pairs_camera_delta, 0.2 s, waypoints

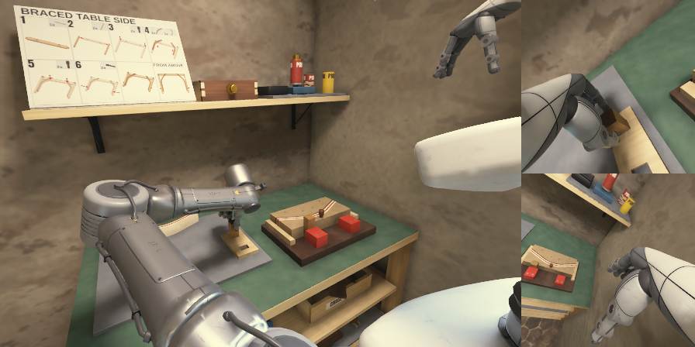R 476 -243 571, 3 95 31, -20 -30 93, 104, tips 9 -10 133, 25 112 135, 7 113 135, -11 113 131. L -98 180 878, 3 95 31, 50 26 -82, 24, tips 14 -23 134, 16 -78 136, 7 -47 80, -11 -44 71. Base. Camera 525, -3 -95 -32

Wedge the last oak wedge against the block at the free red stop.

R: position x=+0 y=+0 z=+0 rotation rx=-0.1 ry=+0.0 rz=+0.0 thumb thumb_x=+0 thumb_y=+0 thumb_z=+0 | L: position x=+0 y=+0 z=+0 grip=-6 thumb thumb_x=+1 thumb_y=-4 thumb_z=+0 index index_x=+0 index_y=+6 index_z=+0 middle middle_x=+0 middle_y=+0 middle_z=+0 ring ring_x=+0 ring_y=+0 ring_z=-1 | base forward=+0 left=+0 turn_left=+0.0
